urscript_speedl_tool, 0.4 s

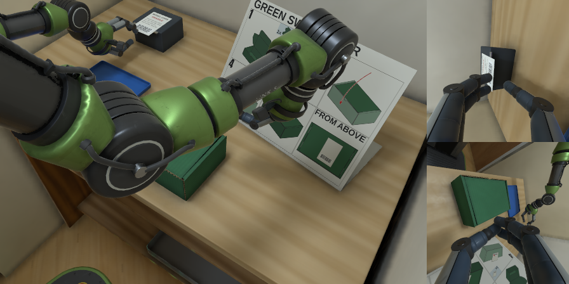R 39 517 537, -71 60 37, -45 -79 43, 0, tips 0 -3 143, 12 2 146, -12 4 145. L -249 642 981, 52 41 75, -24 91 -33, 20, tips 0 19 146, 12 -18 147, -12 -19 147. Base. Camera 724, 0 75 66, 100 0 0

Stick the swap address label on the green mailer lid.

speedl(in_tool([-0.001, 0.000, 0.000, 0.00, 0.00, 0.00]), a=5) # right
rq_move(255) # right
set_thumb([0.000, 0.000, 0.000]) # right
set_index([0.000, 0.000, 0.000]) # right
set_middle([0.000, 0.000, 0.000]) # right
speedl(in_tool([0.000, -0.031, 0.081, 0.00, 0.00, 0.00]), a=5) # left
rq_move(251) # left
set_thumb([0.000, -0.014, 0.000]) # left
set_index([0.000, 0.014, 0.000]) # left
set_middle([0.000, 0.012, 0.000]) # left
set_base([0.000, 0.000, 0.000])
